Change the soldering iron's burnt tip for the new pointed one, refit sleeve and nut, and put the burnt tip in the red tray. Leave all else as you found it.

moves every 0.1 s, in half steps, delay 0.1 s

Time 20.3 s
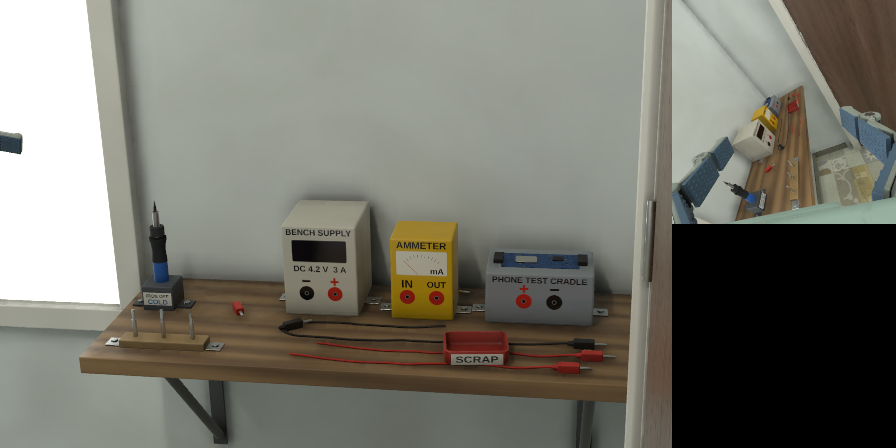C519 R396595571598522504496534406138e340504526

hold
B505498500
B516494500
B528489500
B532487499
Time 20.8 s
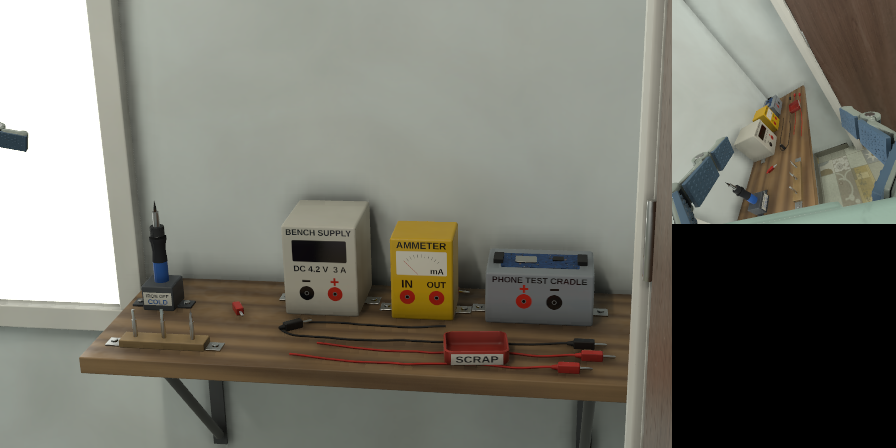C519 R400595576598521504496534406138e344504532

B524490499
hold
hold
hold
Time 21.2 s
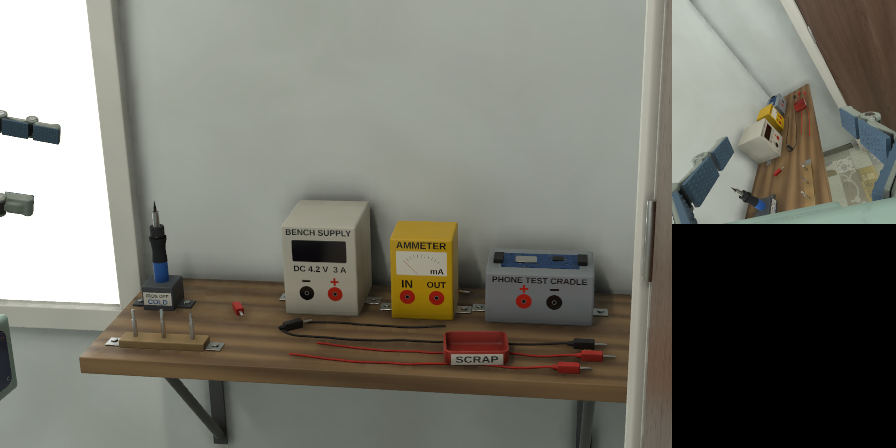C519 R405595582598522503496533406138e349504537

hold
hold
hold
R507502516539502515460
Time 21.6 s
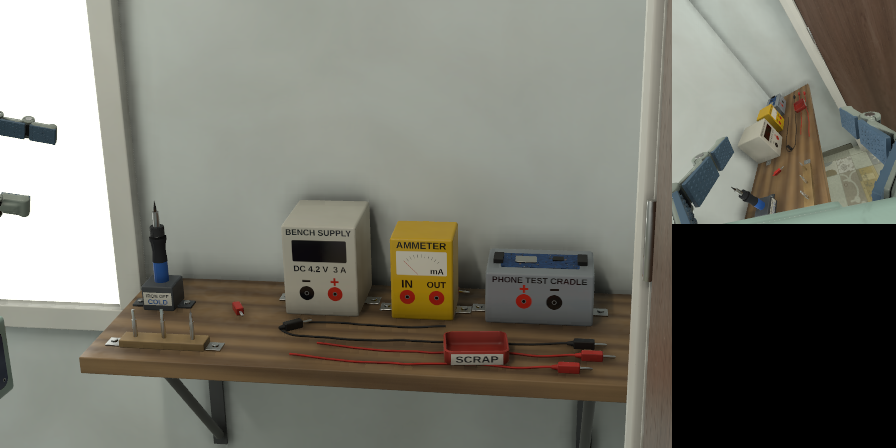C519 R405595582598522504496534406138e348504537

R513506534577504528460
R519508540591508537460
R518510541590510541460
R516510540585516546460
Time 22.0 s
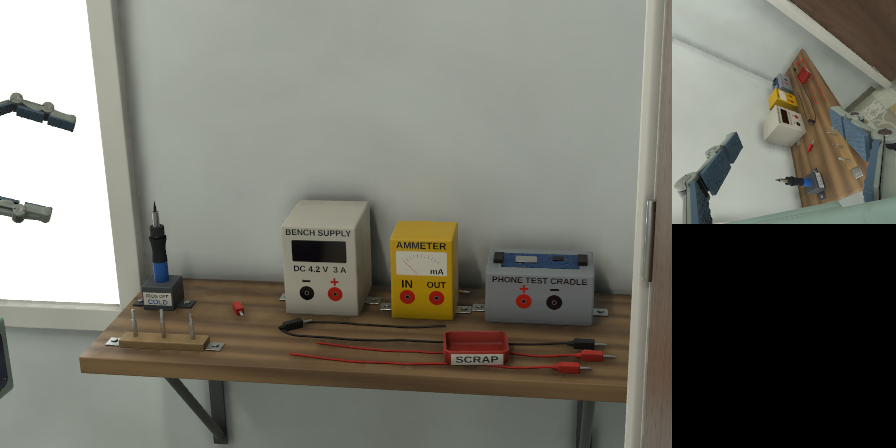C519 R408597590590539518477579443105e354497530

R518510539584522550460
R519510540580528554460
R519510540574530557466
R519512540568536559500
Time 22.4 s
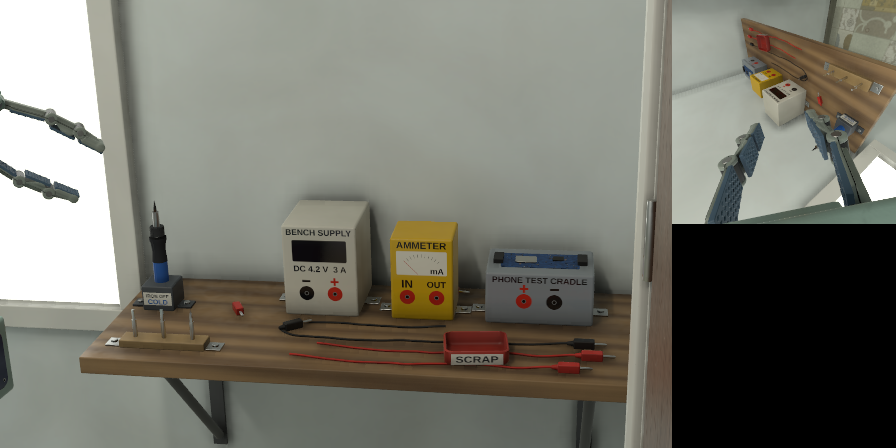C519 R412599597578556529443582495054e361492525

R522512540562542562500
R522514543558548563500
R522514540554552565500
R523516541547558566500
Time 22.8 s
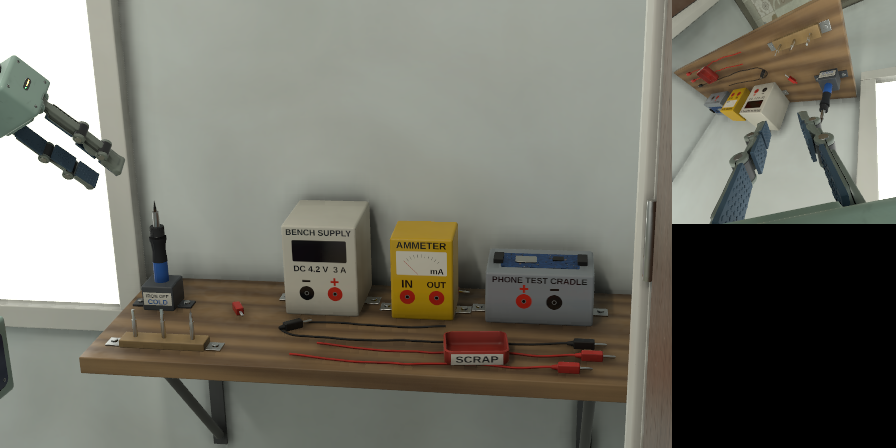C519 R416603606559573536422539549042e370488521

R525516543538562566500
R527518543531566564500
R529520542526572564500
R527522540519576560500
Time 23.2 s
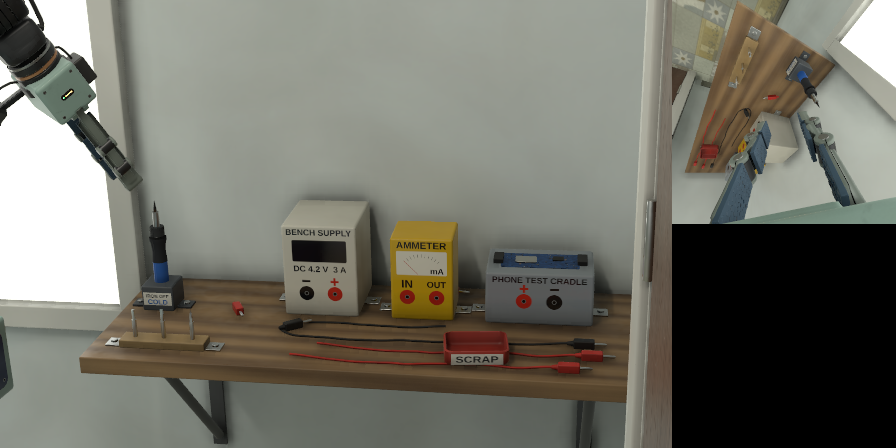C519 R422607617534588533459482589042e382490528

R526524539510578557500
R526524542503582552500
R527526540498584549500
R526528539492586541500
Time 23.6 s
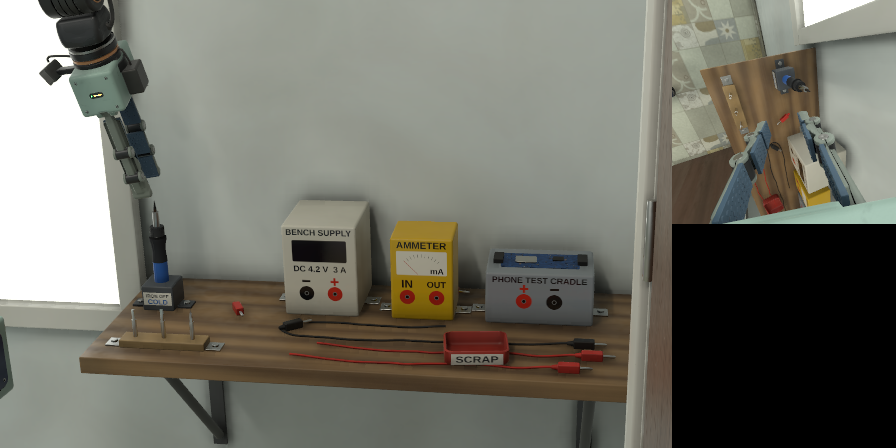C519 R427611625516596522519475595042e391495537

R529526539485588534500
R526526539481586526500
R523524533483574517500
R515514519489546508500
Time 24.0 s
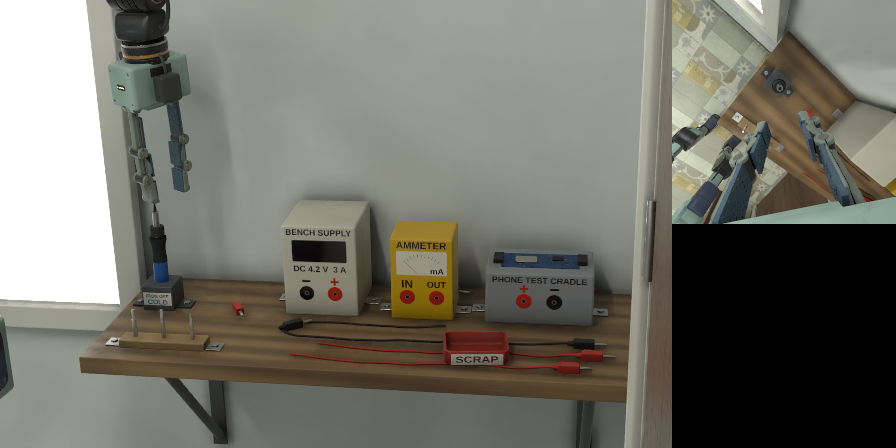C519 R433617633501600503577497564042e398511555

hold
hold
hold
R481506518
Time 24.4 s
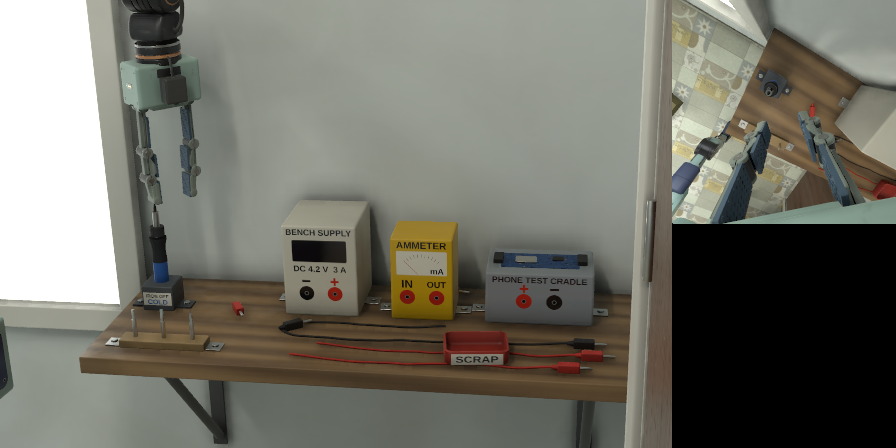C519 R434618634500600500584500554042e400518560

R463512533501498499492
R458524535
R468532528
R483542517
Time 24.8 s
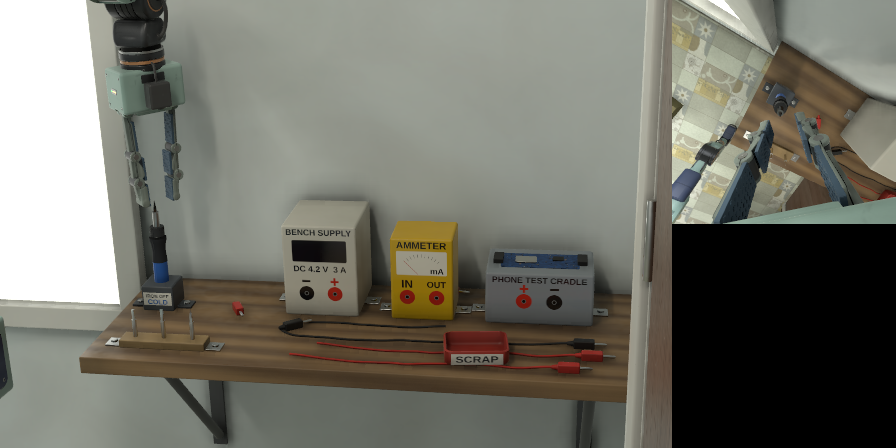C519 R427622641500600500584500554034e397523564

R494546508
R500548503
R500544500
R500524500
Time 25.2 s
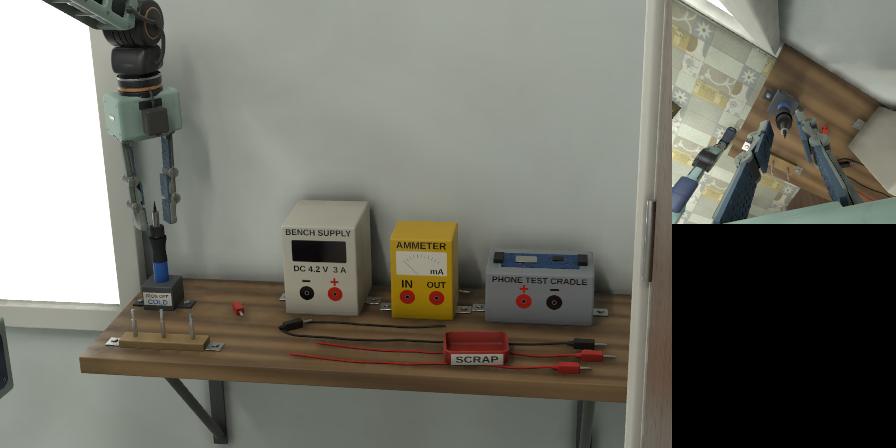C519 R426632642500600500584500554034e397528567

hold
R500500500
R500500500
R500500500500500500496
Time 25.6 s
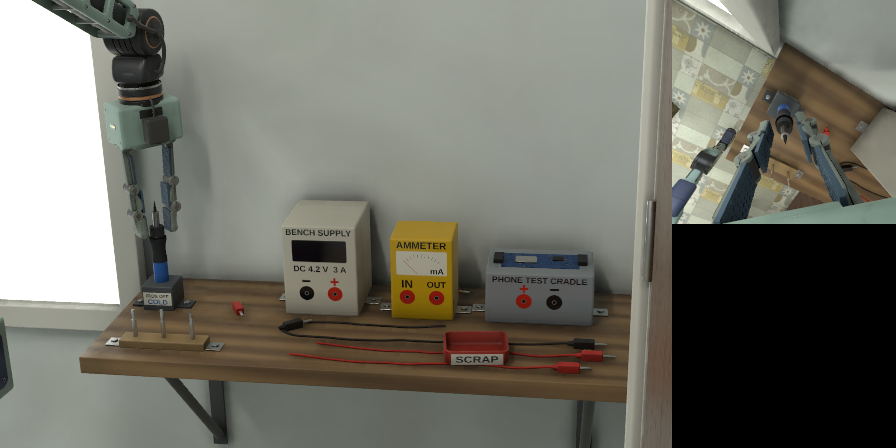C519 R426633642500600501584500554034e397529567

R501500499
R503500500499500499469
hold
R500500500
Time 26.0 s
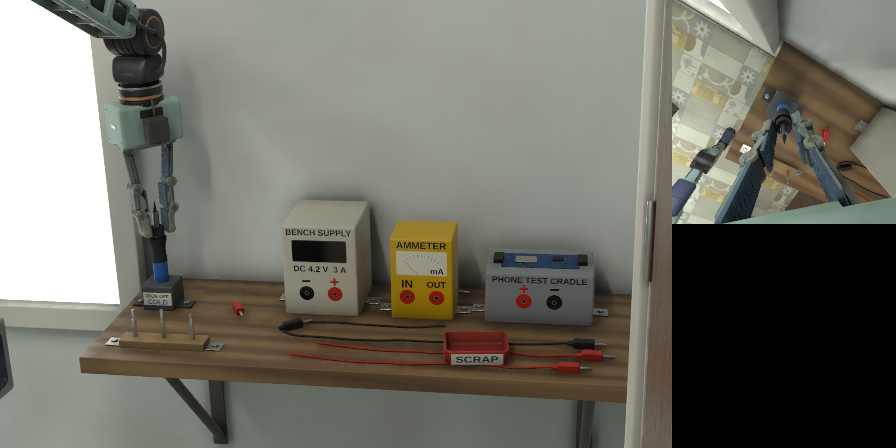C519 R426633642501600500584499554020e397529567

hold
R500500500500492500500
R500500500500454500500
R500500500500414500500
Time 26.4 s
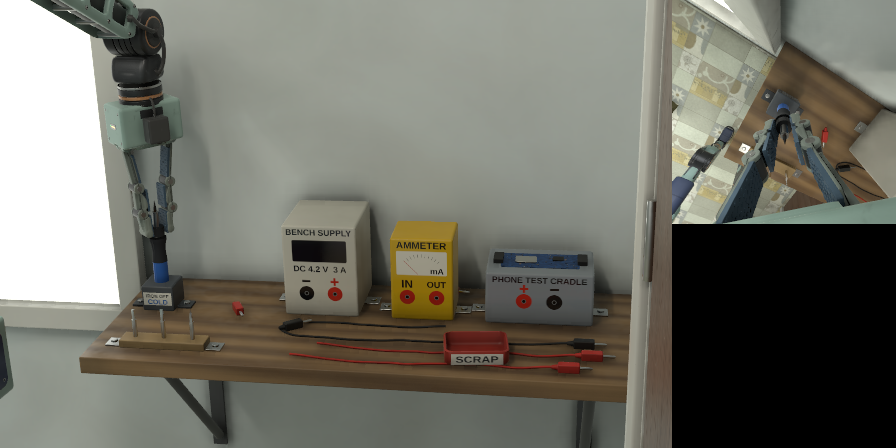C519 R426633642501600500580500559020e397529567

R500500500497396500500
R500502500497394500500
R500502500499396499500
R500502500499394499500
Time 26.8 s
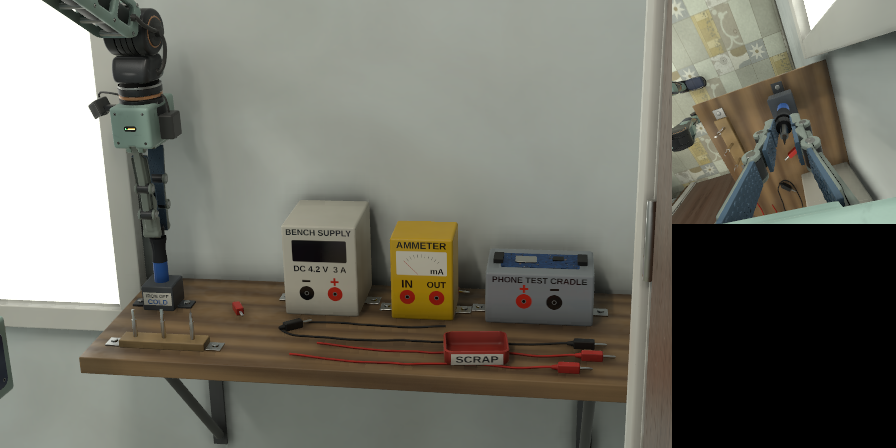C519 R426633642501600500517500599020e401528566

R500502500497392500500
R501502499497394500500
R501502499497392500500
R500502500497392500500e533506494
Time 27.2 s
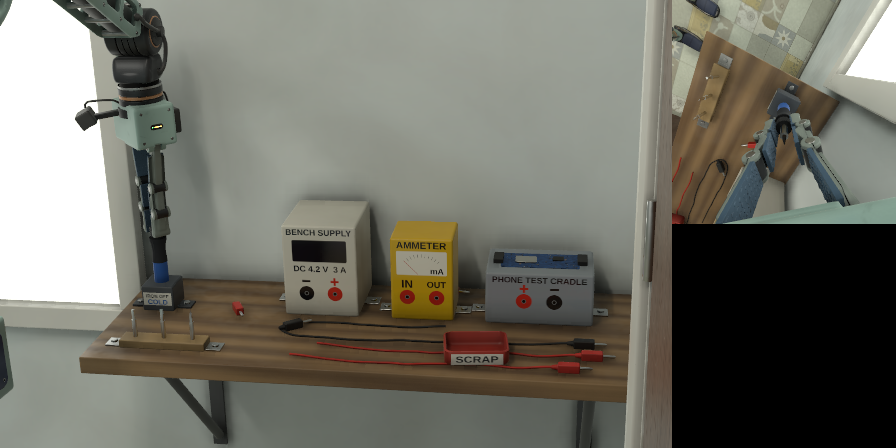C519 R426633642500600501432500573020e408527564

R500502500497394500500
R500502500499394499500
R500502500499394499500
R500502500497392497500
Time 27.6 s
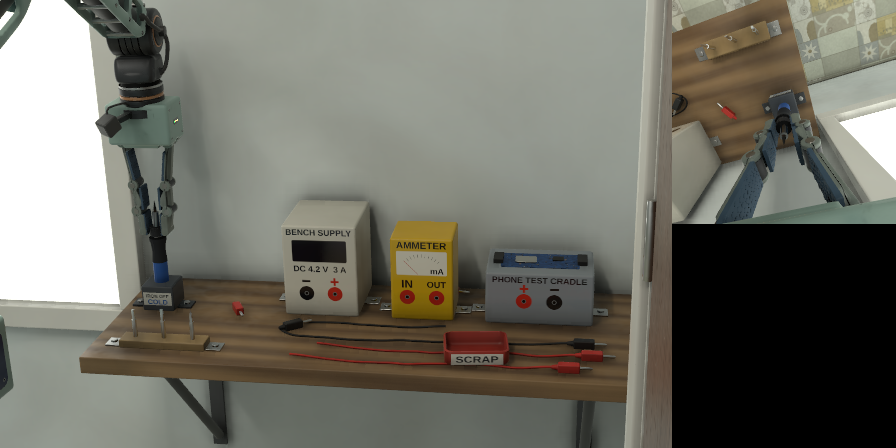C519 R426633642500600501401500513020e413528562

R500502500497392497500
R500504500499394499500
R501504499499394499500
R500504500499396499500
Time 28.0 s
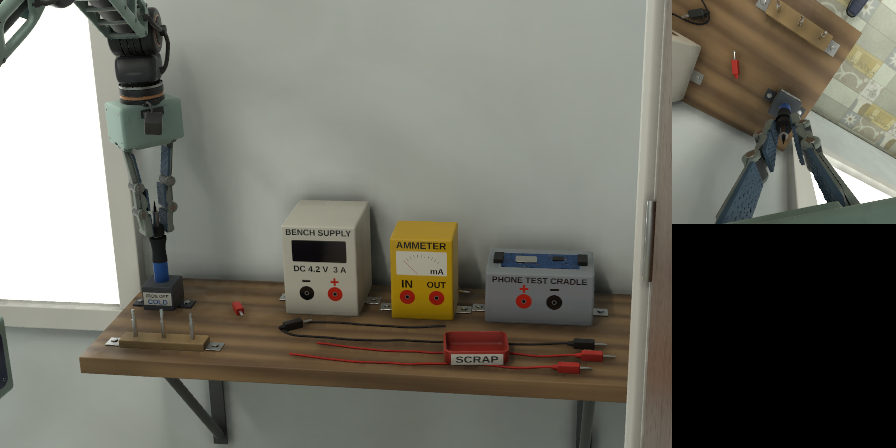C519 R426633642500600500422500437020e418529561

R500504500499392499500
R500504500499392499500
R500504497499394499500
R500504497499394499500e528516495
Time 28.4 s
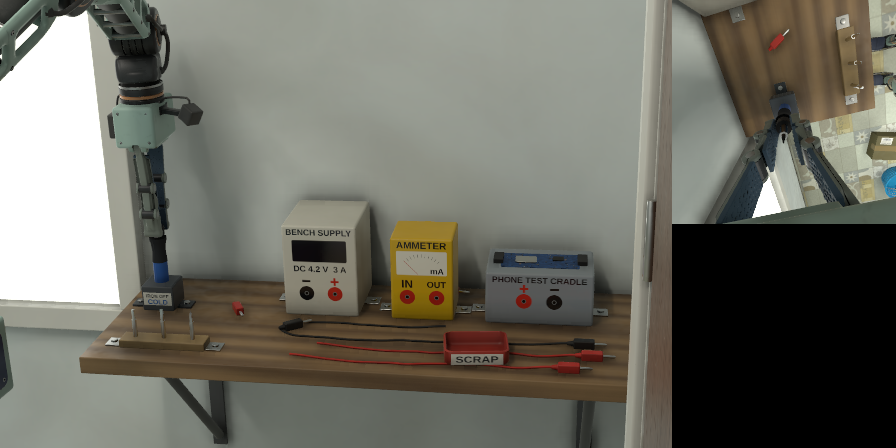C519 R426633642500600500492500400020e422531560

R500504497497394500500
R500504497497392500500
R500506497497394500500
R500506497497402500500
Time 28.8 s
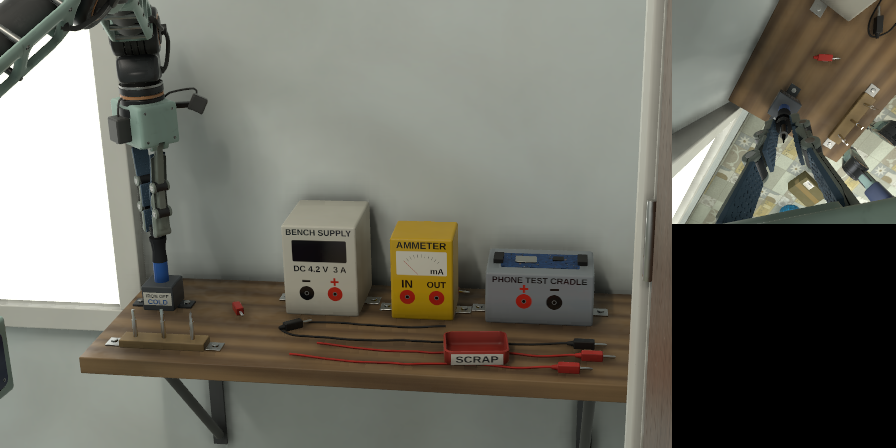C519 R426633642500600501566500425020e427534559

R500506497499438499500
R500506497499478499500
hold
hold
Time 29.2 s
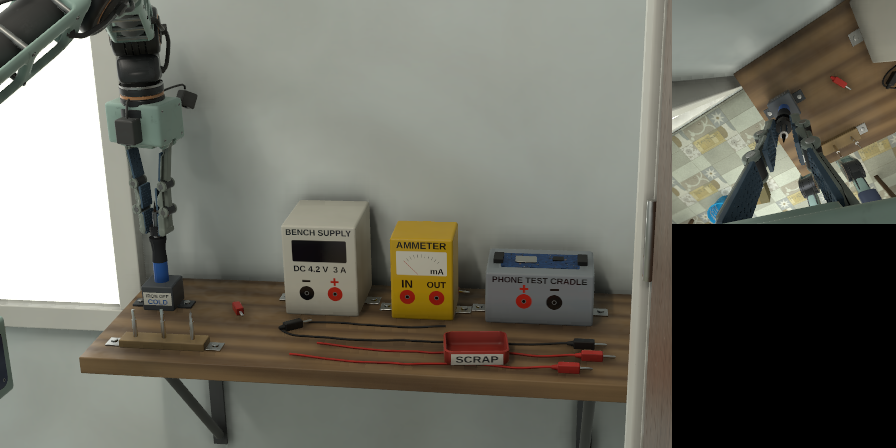C519 R426632642500600501589500455020e430536558

R500500500500500500500
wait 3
R500502500500502500510
R500504497499512499500
R500504497497548500500
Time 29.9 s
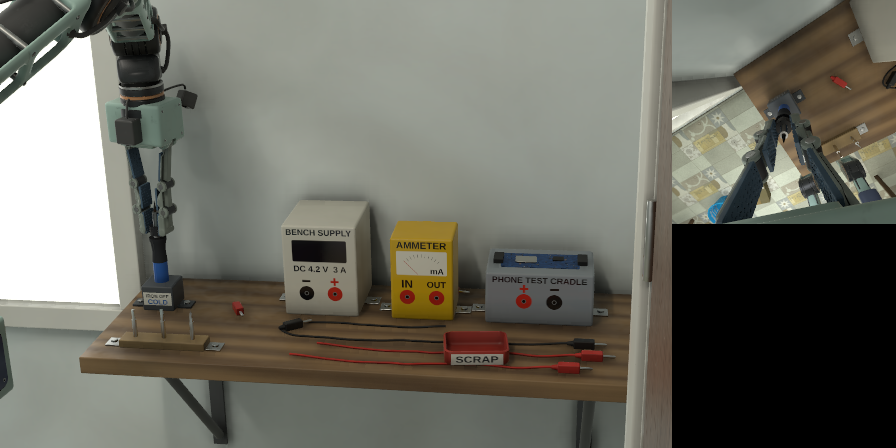C519 R426633642500600501589500453023e430536558

R500502500500584500500
R499500501501602501500
R497500500501604501500
R500500500501608501500
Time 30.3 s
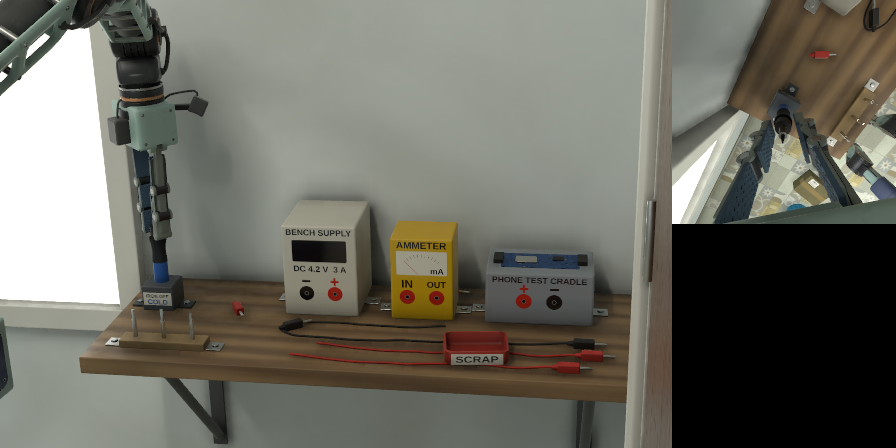C519 R426633642500600500535500406030e425533559

R500498500501604501500
R500498500500604500500
R500500500500606500500
R500500500501606499500
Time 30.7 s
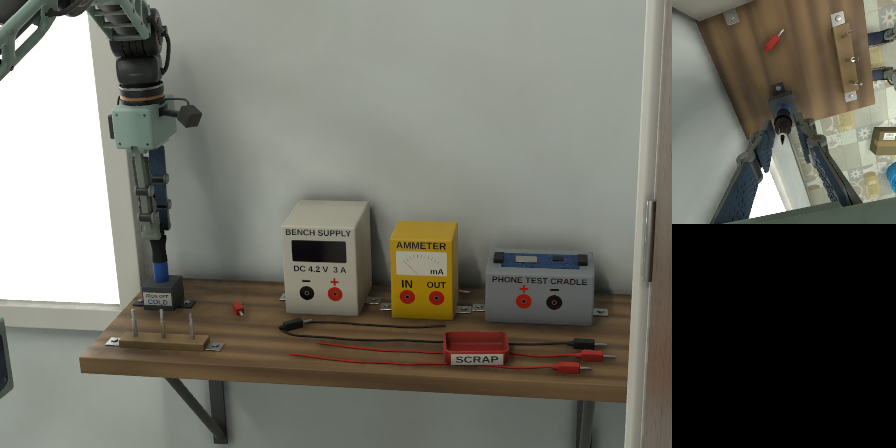C519 R426633642500600500457500410030e420531561

R500500500503604500500
R499500501501604501500e484494504
R501498501501606501500
R503500500501606501500
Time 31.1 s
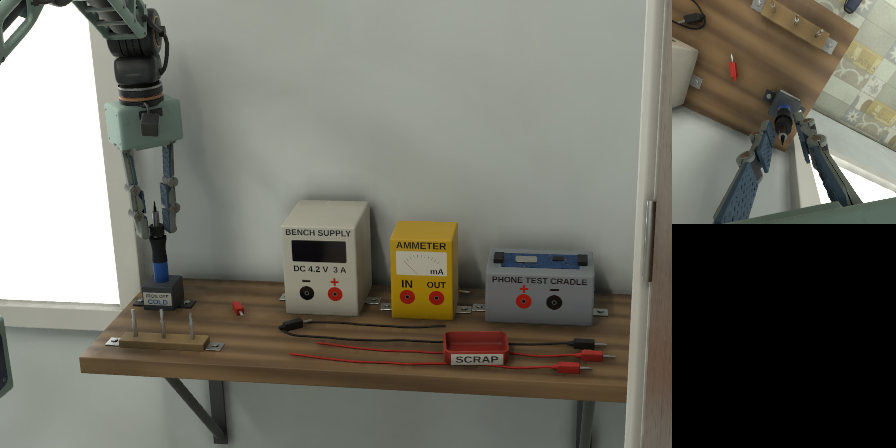C519 R426633642500600500409500457030e417529561

R500500500501606501500
R500500500501606501500
R500500500500606500500
R500500500500606500500
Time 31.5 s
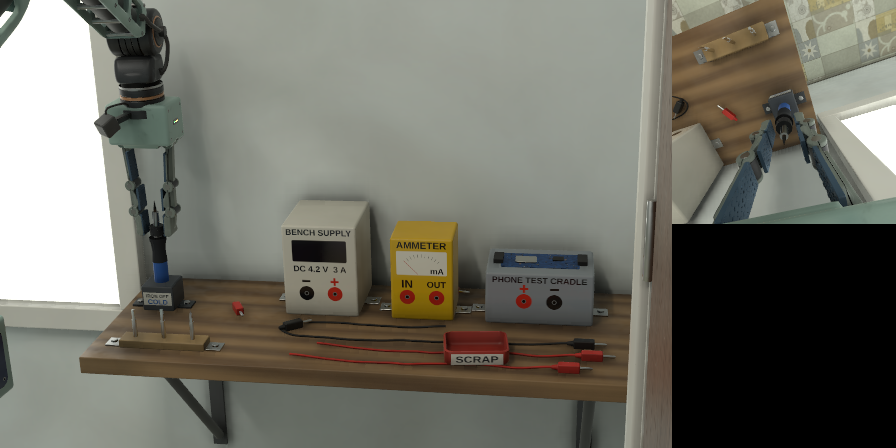C519 R426633642500600500407500536030e412528563

R499500501501604501500
R500498500503604500500
R501498499503606500500
R500500500501606501500
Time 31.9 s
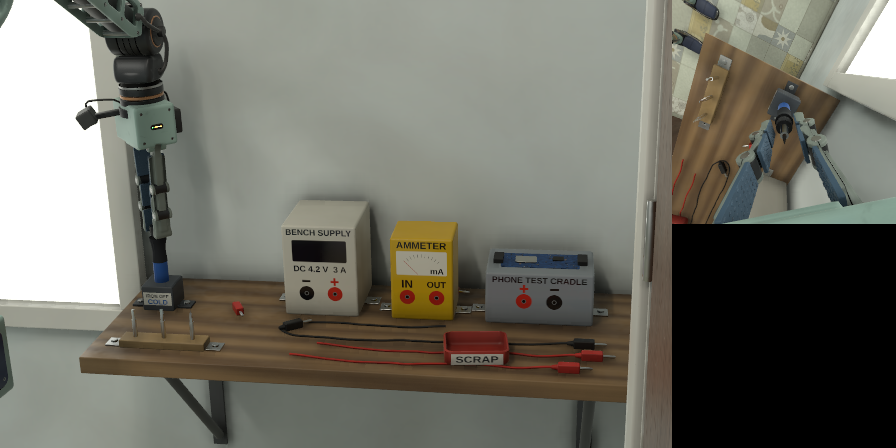C519 R426633642501600500460500592030e407527564

R500500500501606501500
R500500500501604501500
R500500500501606501500
R500500500500604500500
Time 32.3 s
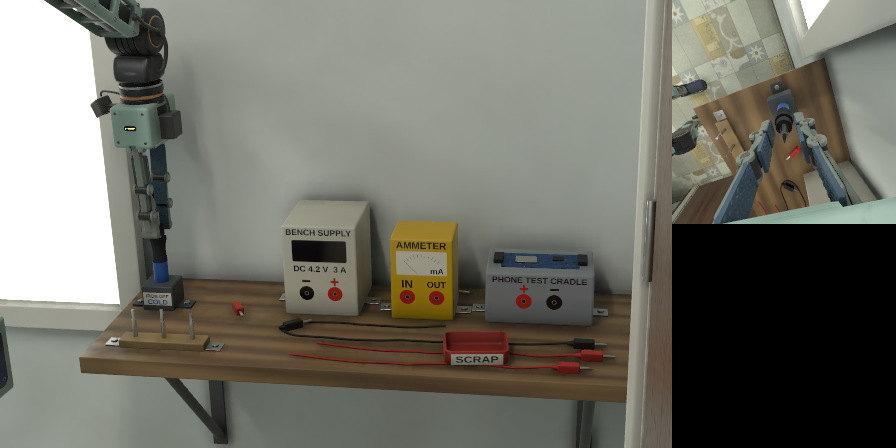C519 R426633642500600500538500592030e401528566

R499500501500598500500
R499500499501562499500
R501500499501524499482
R500500500500506500500
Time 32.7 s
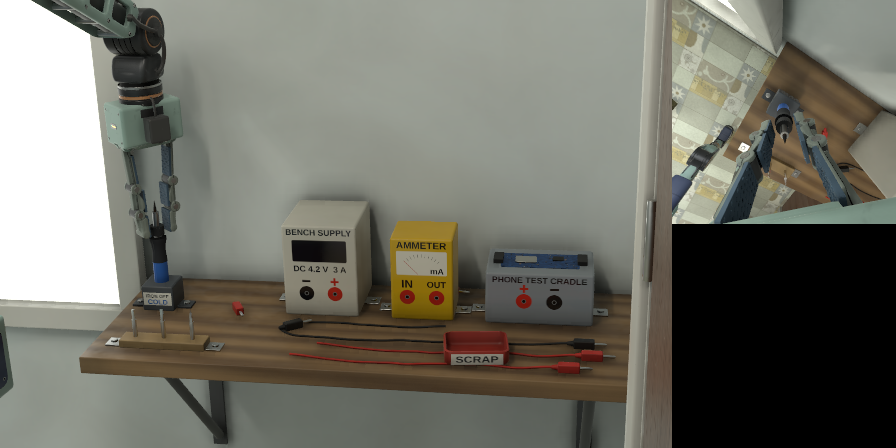C519 R426633642501600500583499556030e396529567

R499500501500496500500
R500500500500458500500
R500500500499416499500
R500500500497396500500e531498492
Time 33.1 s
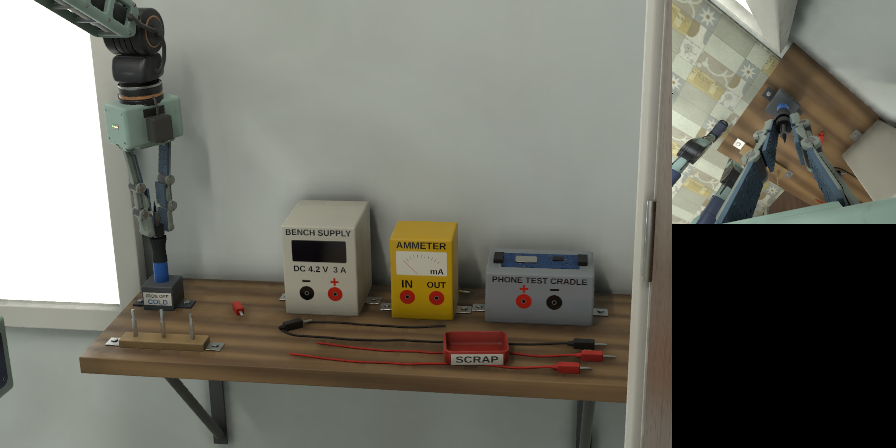C519 R426633642500600500570499572020e397528567

R500500500497394500500
R500502500499394501500
R500502500497392500500
R500502500497392500500
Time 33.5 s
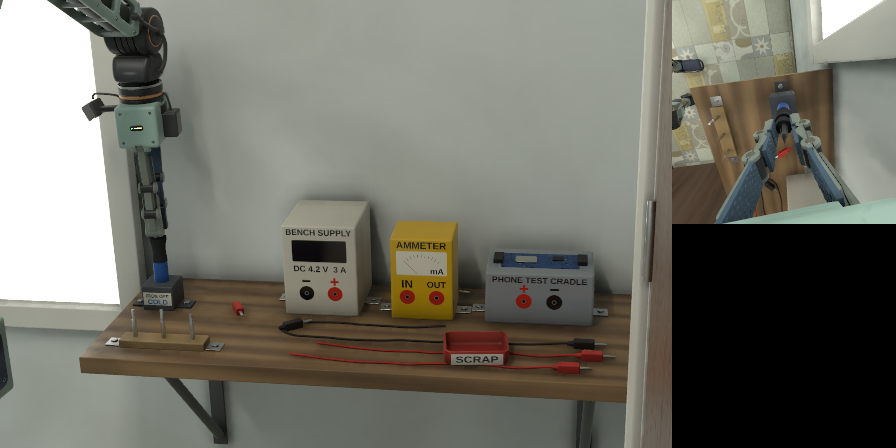C519 R426633642501600500497500600020e403527565

R500502500497394500500
R500502500497394500500
R500502500499394499500
R500502497499394499500
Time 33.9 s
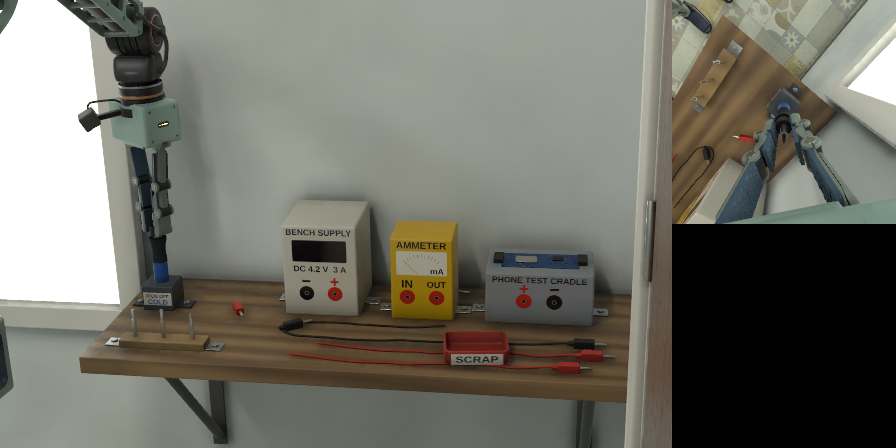C519 R426633642500600500426500567020e408528564

R500502497497392500500
R501502499497396500500
R500502497499394499500
R500502497499392499500
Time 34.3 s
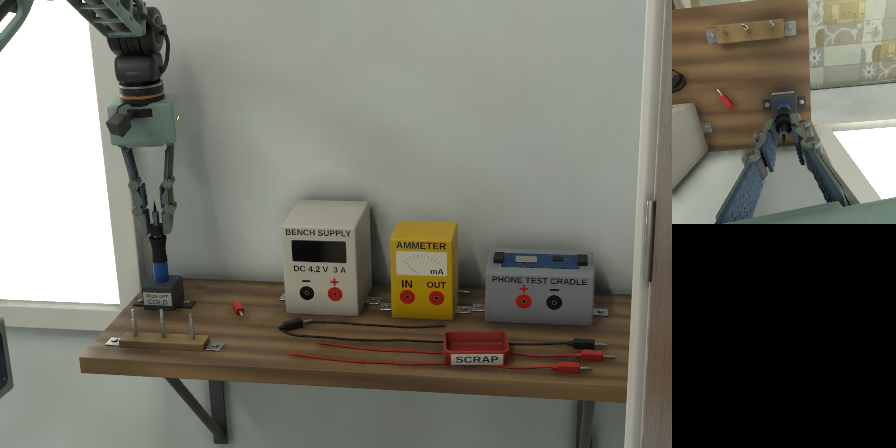C519 R426633642500600501400500493020e414528562

R500504497497394497500
R500504497497394497500
R500504497499392499500e528512495
R500504497497392500500
